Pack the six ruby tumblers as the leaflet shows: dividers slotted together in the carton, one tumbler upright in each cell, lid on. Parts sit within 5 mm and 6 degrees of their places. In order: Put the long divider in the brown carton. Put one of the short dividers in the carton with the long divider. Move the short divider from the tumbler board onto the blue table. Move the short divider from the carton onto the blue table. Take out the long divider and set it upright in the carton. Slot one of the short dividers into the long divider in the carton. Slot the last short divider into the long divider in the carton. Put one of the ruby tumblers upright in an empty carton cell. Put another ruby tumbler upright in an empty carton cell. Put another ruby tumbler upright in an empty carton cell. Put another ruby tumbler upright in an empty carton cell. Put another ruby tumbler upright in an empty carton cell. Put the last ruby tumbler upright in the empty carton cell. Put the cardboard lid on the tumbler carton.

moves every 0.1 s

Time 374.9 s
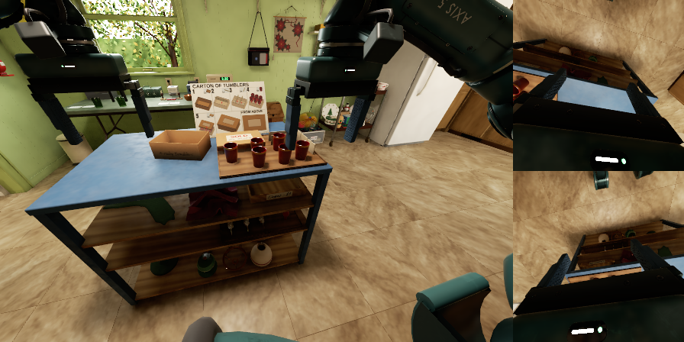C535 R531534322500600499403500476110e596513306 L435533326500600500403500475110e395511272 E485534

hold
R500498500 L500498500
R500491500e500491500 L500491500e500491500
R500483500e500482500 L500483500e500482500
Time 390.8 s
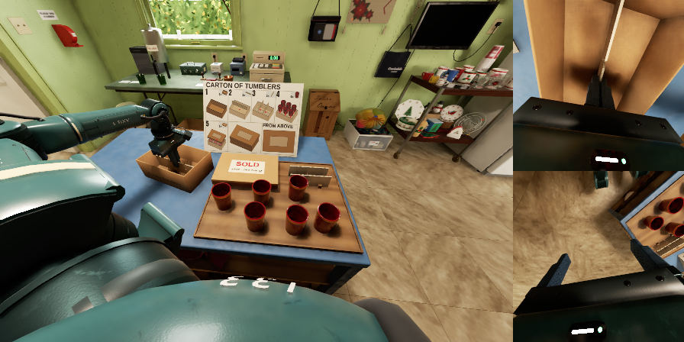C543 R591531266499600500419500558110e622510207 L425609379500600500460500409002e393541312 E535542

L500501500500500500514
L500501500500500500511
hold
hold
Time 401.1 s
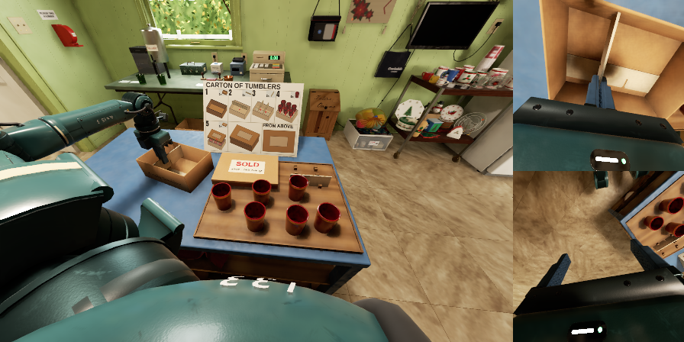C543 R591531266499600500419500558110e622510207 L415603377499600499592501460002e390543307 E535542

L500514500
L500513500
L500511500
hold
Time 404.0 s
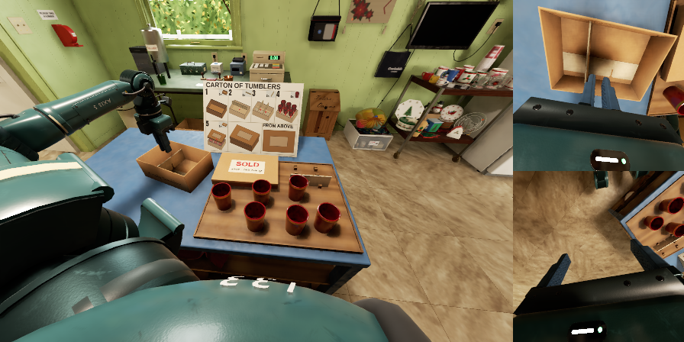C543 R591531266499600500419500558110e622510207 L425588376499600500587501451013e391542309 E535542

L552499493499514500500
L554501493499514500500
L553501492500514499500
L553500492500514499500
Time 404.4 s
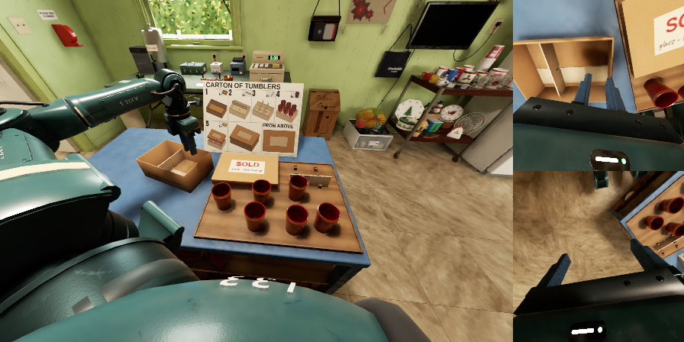C543 R591531266499600500419500558110e621510207 L448588372499600500575501434026e397538317 E535542

L553500493500514499500
L553500493500515500500e526488524
L553500492500515500500e529485525
L553500492500514500500e531487524
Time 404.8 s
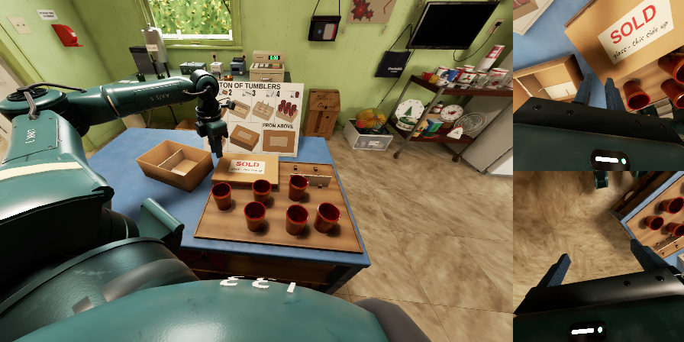C543 R591531266499600500419500558110e622510207 L471588369499600500558501419026e409534328 E535542

L553501492499514499500
L553500493499514499500
L553500493500514499500
L553500493500514500500
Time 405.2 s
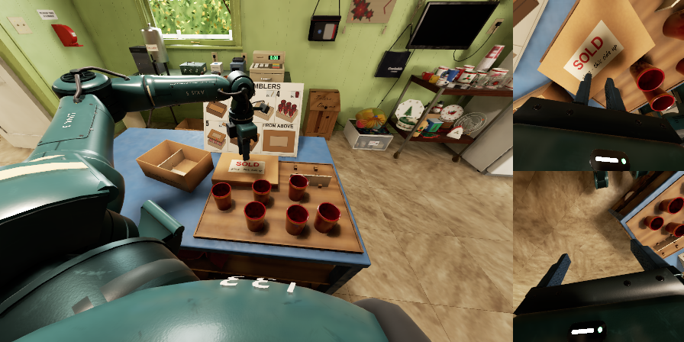C543 R591531266499600500419500558110e621510207 L494588365499600499540500408026e425530338 E535542

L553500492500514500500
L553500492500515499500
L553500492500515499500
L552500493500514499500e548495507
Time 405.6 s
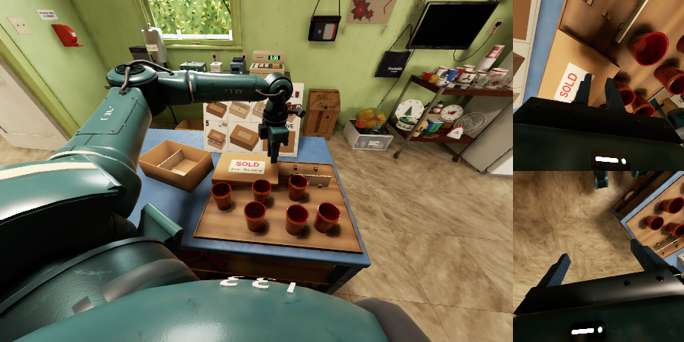C543 R591531266499600500419500558110e622510207 L518588362499600499519499402026e445528344 E535542

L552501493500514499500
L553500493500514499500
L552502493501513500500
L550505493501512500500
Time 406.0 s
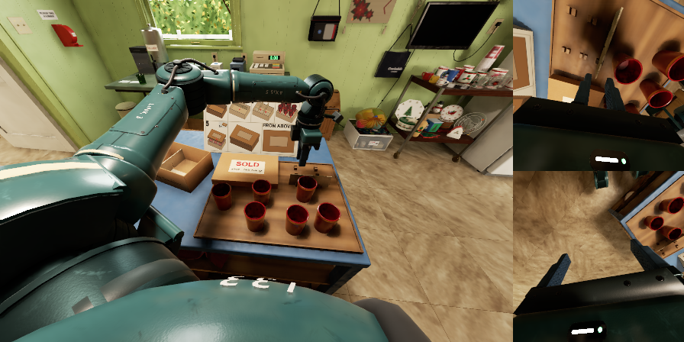C543 R591531266499600500419500558110e622510207 L540589358499600499498499400026e468528344 E535542

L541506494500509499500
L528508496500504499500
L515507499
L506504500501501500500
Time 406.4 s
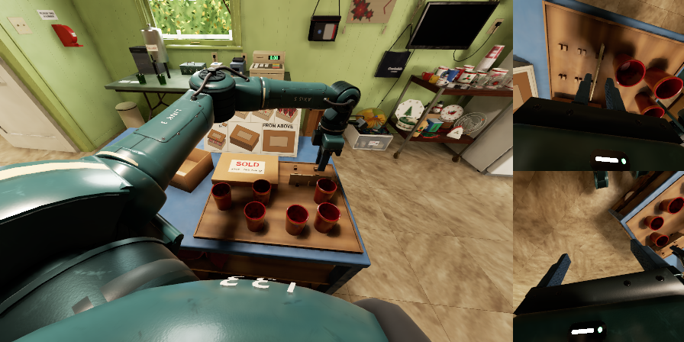C543 R591531266499600500419500558110e621510207 L554592356500600499490499401026e481530341 E535542

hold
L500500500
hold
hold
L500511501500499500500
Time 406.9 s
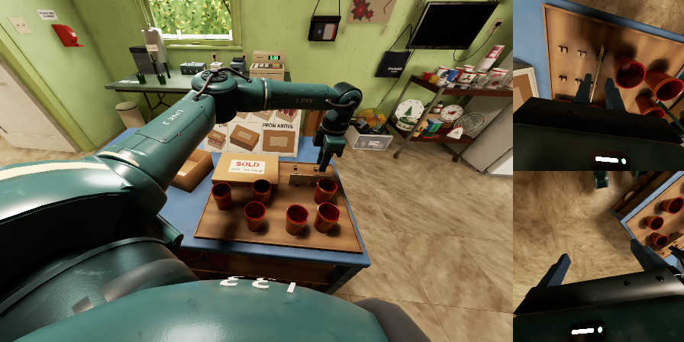C543 R591531266499600500419500558110e622510207 L554592356499600500489500401026e481531341 E535542

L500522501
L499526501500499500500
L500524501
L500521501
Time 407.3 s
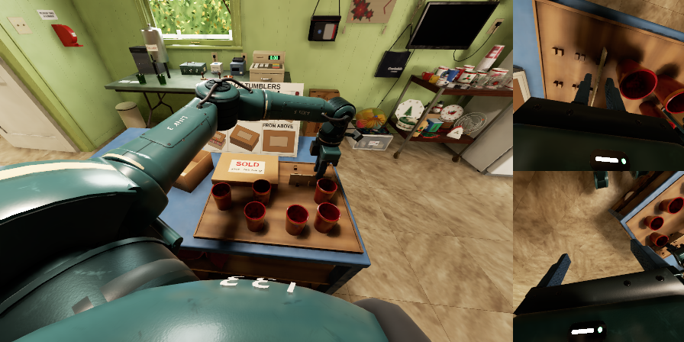C543 R591531266499600500419500558110e622510207 L554601357499600500490500400026e482536341 E535542

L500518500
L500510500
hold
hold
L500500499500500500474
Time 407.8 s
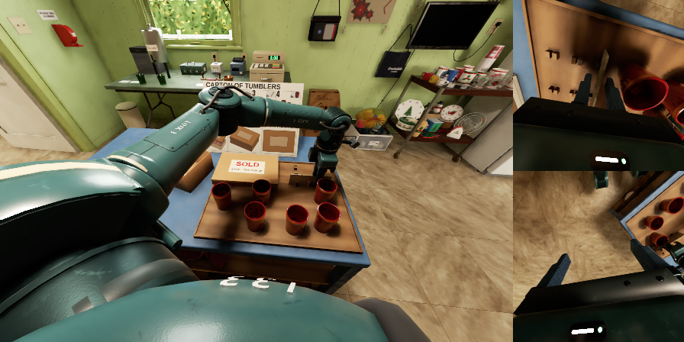C543 R591531266499600500419500558110e622510207 L554607357499600500490500400026e482538341 E535542

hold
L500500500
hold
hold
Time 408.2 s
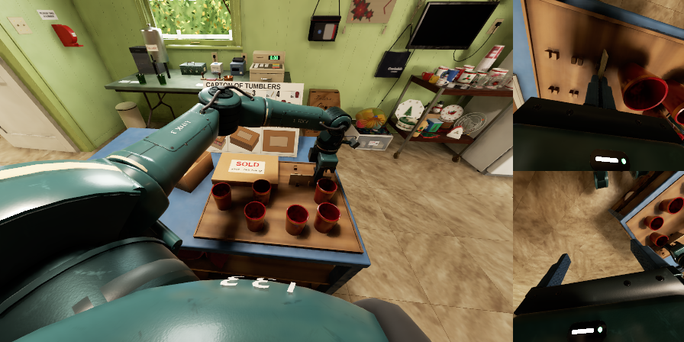C543 R591531266499600500419500558110e622510207 L554607356499600500490500400004e482538341 E535542

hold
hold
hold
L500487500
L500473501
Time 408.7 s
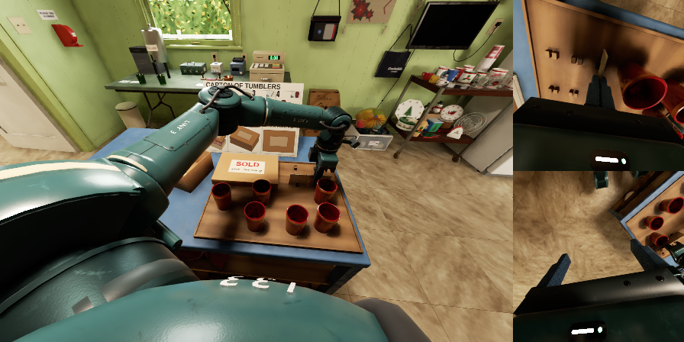C543 R591531266499600500419500558110e621510207 L554605356499600500490500400002e482537341 E535542

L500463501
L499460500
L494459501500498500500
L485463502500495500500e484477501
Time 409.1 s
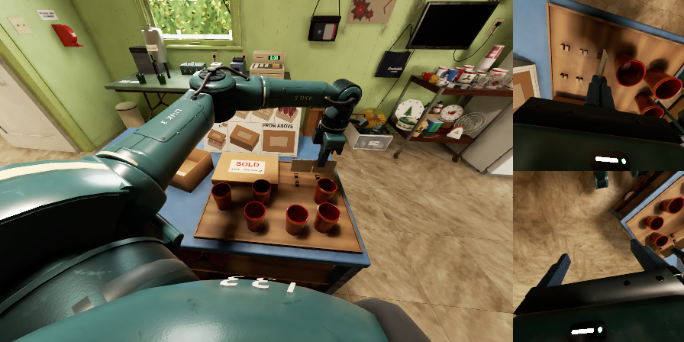C543 R591531266499600500419500558110e621510207 L553588357500600500491500400002e480529341 E535542

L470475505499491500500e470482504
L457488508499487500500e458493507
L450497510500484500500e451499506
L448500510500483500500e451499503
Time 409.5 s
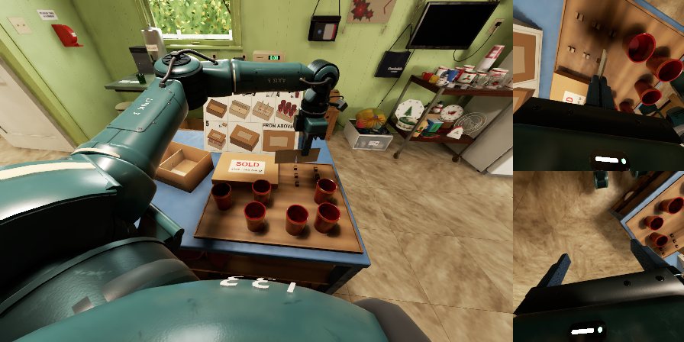C543 R591531266499600500419500558110e622510207 L539581359500600500507500400002e463524344 E535542

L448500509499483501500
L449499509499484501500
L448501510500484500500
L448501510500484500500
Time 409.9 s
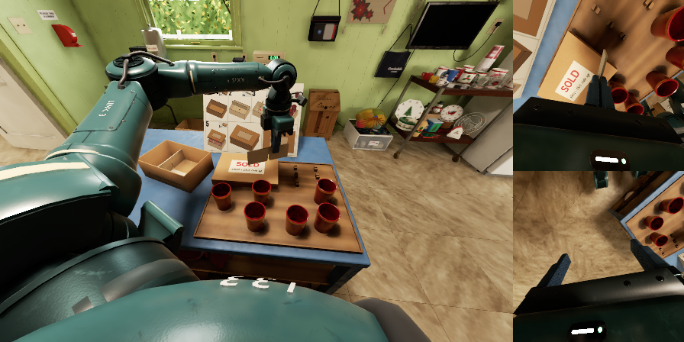C543 R591531266499600500419500558110e622510207 L514581364501600500534500406002e442525342 E535542

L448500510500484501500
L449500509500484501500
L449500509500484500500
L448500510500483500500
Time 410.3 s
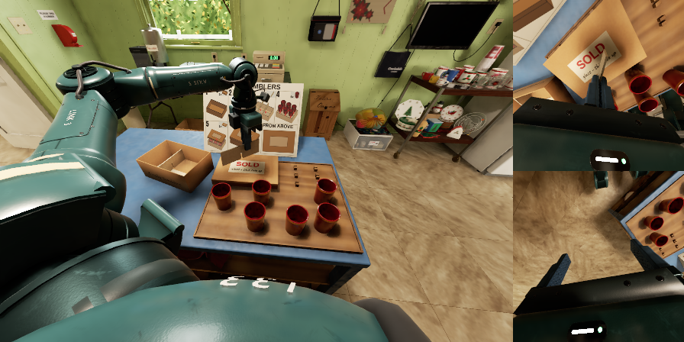C543 R591531266499600500419500558110e622510207 L491581369501600500556500417002e423529337 E535542

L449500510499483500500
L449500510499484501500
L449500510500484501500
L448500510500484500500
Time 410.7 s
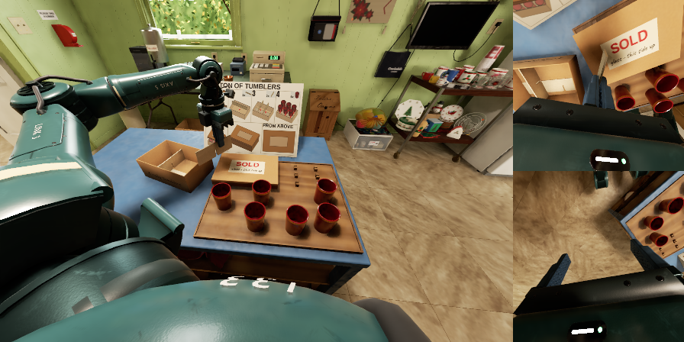C543 R591531266499600500419500558110e622510207 L468581373500600500575499434002e409533328 E535542

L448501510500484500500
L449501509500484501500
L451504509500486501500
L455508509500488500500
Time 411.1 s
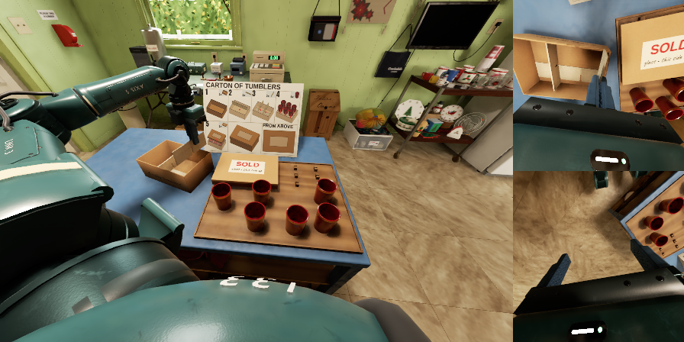C543 R591531266499600500419500558110e622510207 L446582378500600500588499453002e400537320 E535542

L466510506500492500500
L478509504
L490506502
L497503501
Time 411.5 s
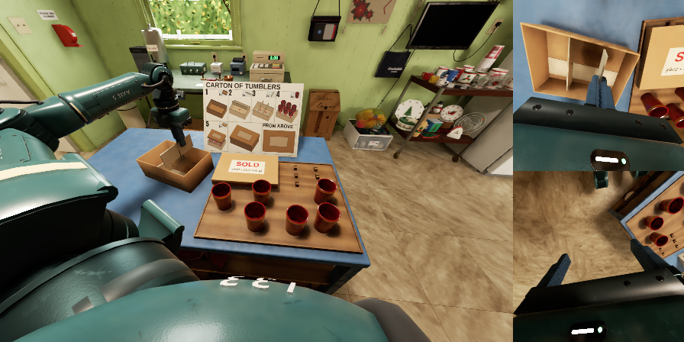C543 R591531266499600500419500558110e622510207 L436586380501600499592499460002e396539316 E535542

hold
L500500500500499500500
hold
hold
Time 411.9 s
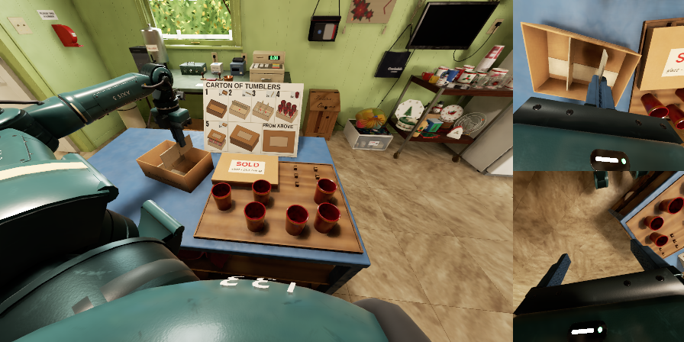C543 R591531266499600500419500558110e622510207 L435586380500600500592499460002e396539316 E535542

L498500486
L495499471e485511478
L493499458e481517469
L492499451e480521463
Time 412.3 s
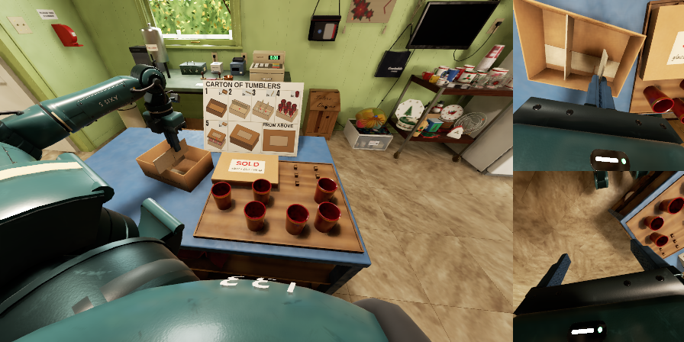C543 R592531266499600500419500558110e621510207 L434585371500600500592500460002e391542308 E535542

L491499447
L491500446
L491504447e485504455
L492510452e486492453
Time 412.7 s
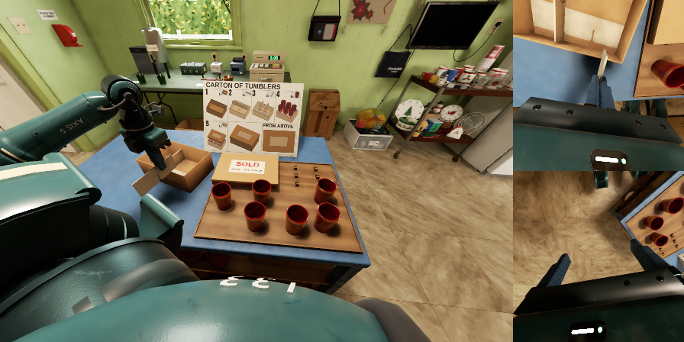C543 R592531266499600500419500559110e622510207 L430586346501600500592499460002e383549289 E535542

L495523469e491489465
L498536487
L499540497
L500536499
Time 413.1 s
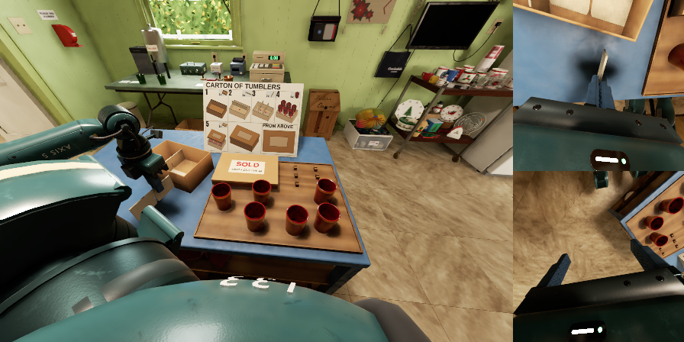C543 R591531266499600500419500558110e622510207 L428600337501600499592499460002e380546280 E535542

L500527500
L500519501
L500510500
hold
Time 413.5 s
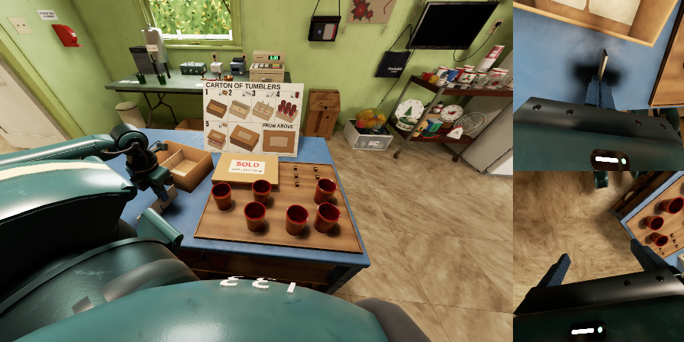C543 R591531266499600500419500558110e622510207 L428608338500600499592499460002e380545280 E535542

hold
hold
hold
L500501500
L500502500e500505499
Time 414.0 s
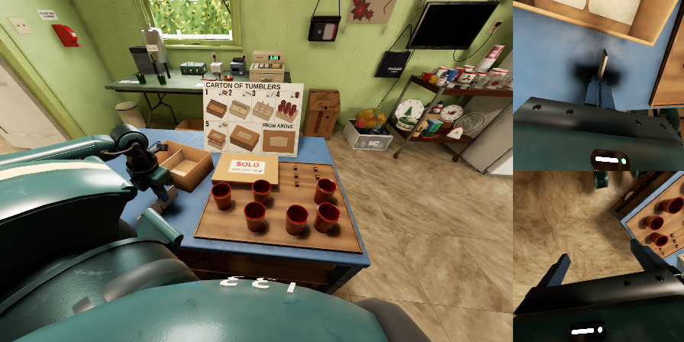C543 R591531266499600500419500558110e622510207 L428609337501600500592499460002e380545280 E535542

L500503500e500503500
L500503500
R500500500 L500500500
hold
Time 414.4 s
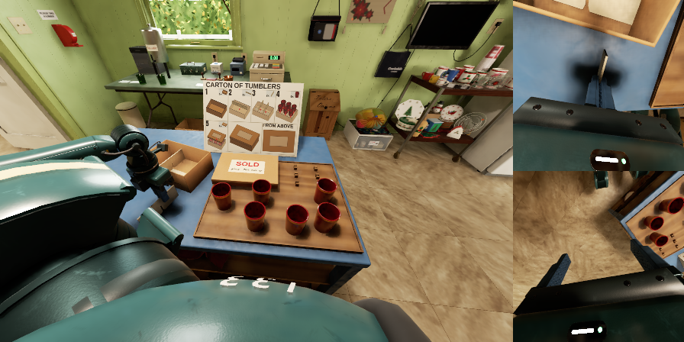C543 R591531266499600500419500558110e622510207 L428609337500600499592499460002e380545280 E535542

hold
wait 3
L500500500500500500518
hold
hold
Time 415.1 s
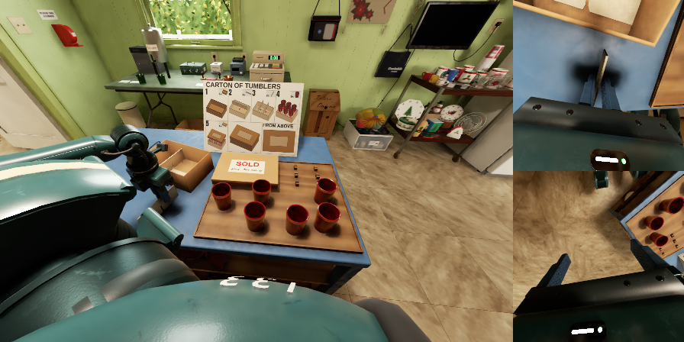C543 R592531266499600500419500558110e622510207 L428609337500600499592499460018e380545280 E535542

hold
L500498500
L500488500
L500475500
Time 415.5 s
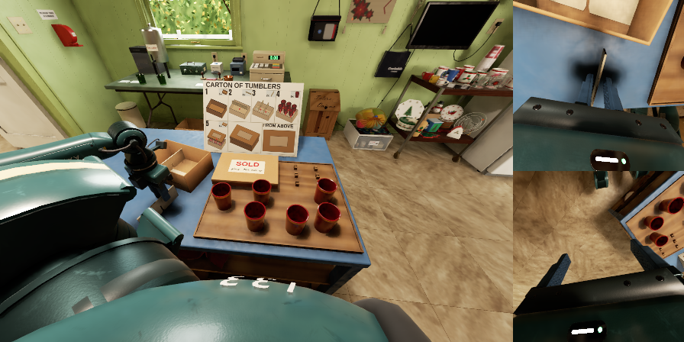C543 R592531266499600500419500558110e622510207 L428605337501600500592499460020e380545280 E535542

L499465502e500502500
L499461505e501504505
L496470520500500501500
L493482537
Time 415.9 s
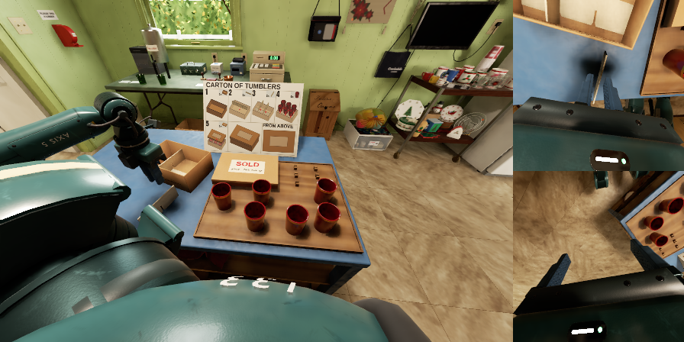C542 R591531266499600500419500558110e622510207 L427592341500600500592500460020e381545283 E535542

L491492548500501500500
L490497552
L490499553
L490500554501500501500
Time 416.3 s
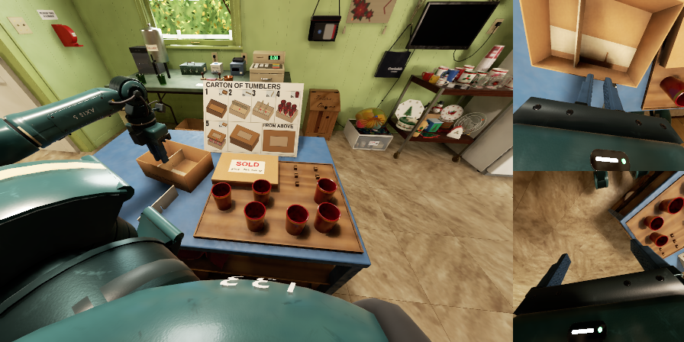C543 R591531266499600500419500558110e622510207 L423590363501600499592499460020e386542299 E535542

L490501553
L490503549
L492504539
L495505527
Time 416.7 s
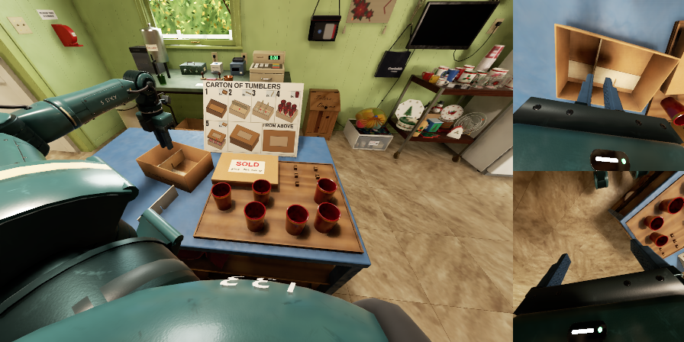C543 R592531266499600500419500558110e622510207 L420591385500600500592500460020e394539313 E535542

L497503514
L498501505
L499501501
hold
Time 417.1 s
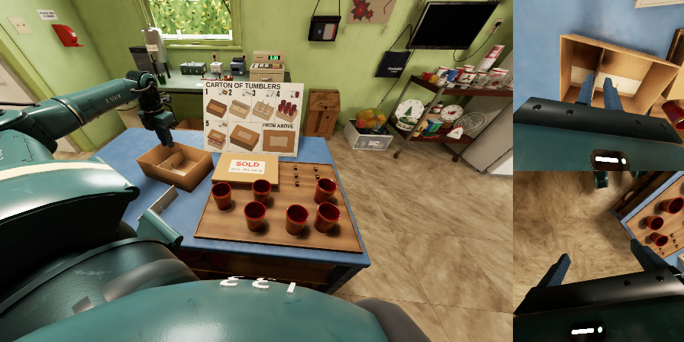C543 R592531266499600500419500558110e622510207 L419591387500600500592500460020e396539316 E535542

L500500500
hold
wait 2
L500513501
L500525501500499500500
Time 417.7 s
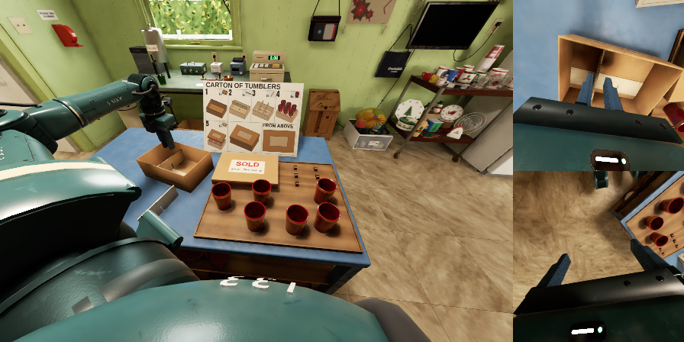C543 R591531266499600500419500558110e621510207 L419593387500600500592501460020e396539316 E535542

L500529501
L500526500
L500524500
L501520500
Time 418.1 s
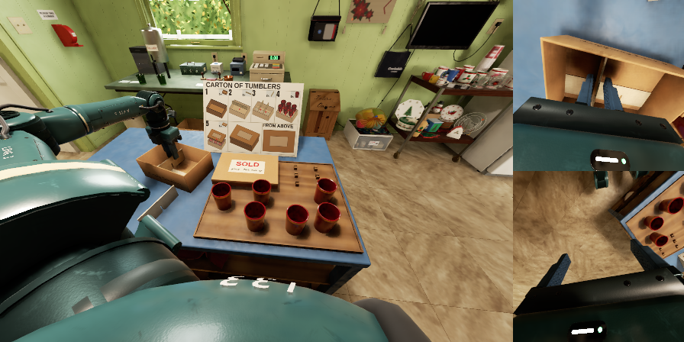C543 R591531266499600500419500558110e622510207 L419606387499600500592501461020e397540317 E535542

L501512500
hold
hold
L500499500499500500480
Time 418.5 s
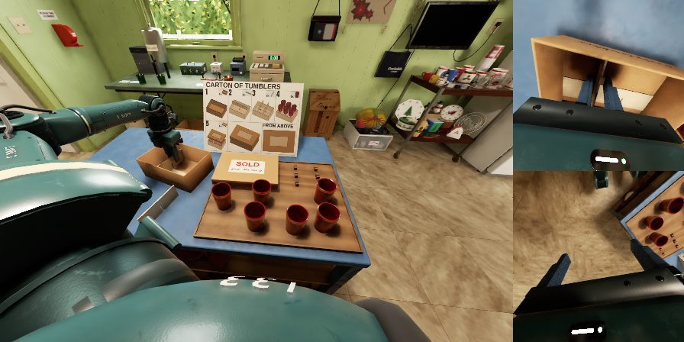C543 R591531266499600500419500558110e622510207 L419608387499600500592501461020e397540317 E535542

hold
hold
hold
hold
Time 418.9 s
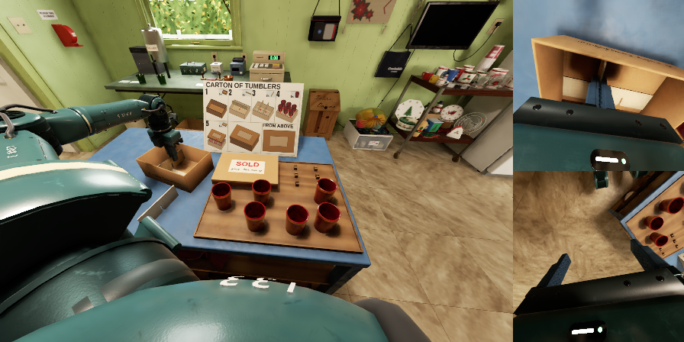C543 R592531266499600500419500558110e622510207 L419608387499600499592500461002e397540317 E535542

hold
L500487500
L499474500
L499466500
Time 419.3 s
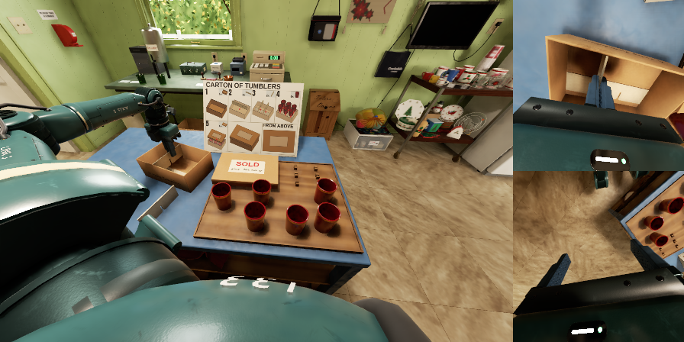C543 R592531266499600500419500558110e622510207 L419601387500600500592500461002e397540317 E535542

L500464500500500500500
L500464499
L499465497
L496474483500500500500
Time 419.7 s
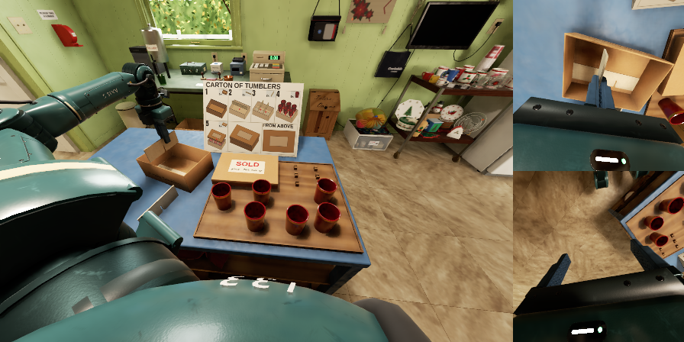C543 R591531266499600500419500558110e621510207 L419585386500600500592500461002e396539316 E535542

Re500500500 L493484467e482507474
L491492454
L491498447
L489501444
